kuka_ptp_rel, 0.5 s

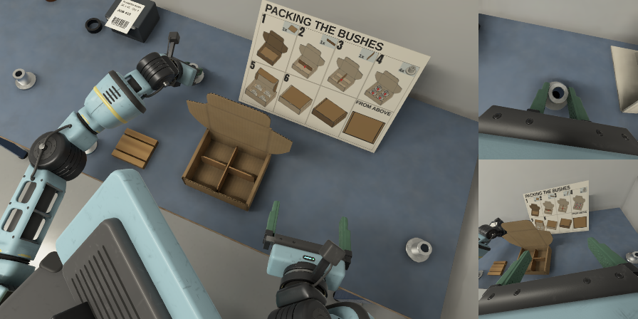R joints 131 56 -36 127 -102 104 51, 465 -269 339, 85 15 -51, 17 -99 -1, 110. L joints 120 15 -74 44 -119 61 25, 825 174 41, 64 -8 -77, -11 -99 1, 34. Torso joints 304. Base. Camera 298 -208 990, 31 14 -94, 40 -92 0

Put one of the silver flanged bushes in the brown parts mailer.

L: PTP_REL {A1 4.63, A2 3.03, A3 0.86, A4 7.86, A5 0.91, A6 7.35, A7 3.43}
L: GRIP(24.4)
